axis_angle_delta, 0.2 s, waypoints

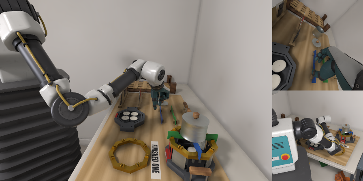R 485 -343 85, 4 0 -100, 89 46 4, 31, tips 15 24 124, 24 70 125, 6 70 125, -10 40 66, -21 39 59. Base. Camera 27 -773 391, 57 75 -35, 80 -60 1

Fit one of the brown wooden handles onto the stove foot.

position: 2.4 -1.0 0.2; rotation: -0.02 -0.02 -1.00 10.5; gripper: 3.2; thumb: 0.0 -0.1 0.0; index: 0.0 0.0 0.0; middle: 0.0 0.1 0.0; ring: 0.0 0.0 0.0; little: 0.0 -0.1 0.0
base: 0.0 0.0 0.0
